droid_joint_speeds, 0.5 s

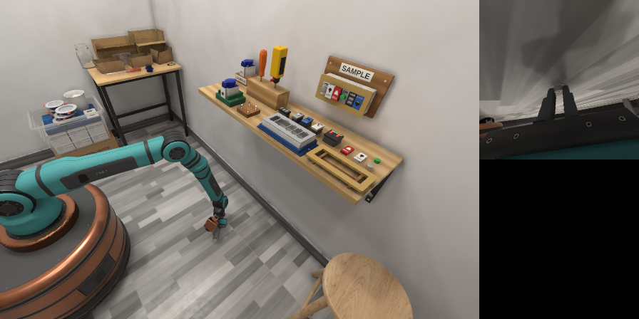R joints -1 80 83 -47 56 161, 777 -120 23, -36 -61 -70, 87 -50 -2, 14. Base. Camera 610 -776 1290, 31 67 -67, 92 -39 4

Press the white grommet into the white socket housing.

[0.25, -0.19, 0.20, 0.86, -0.65, -0.99, 0.91, 0.000, 0.000, 0.000]
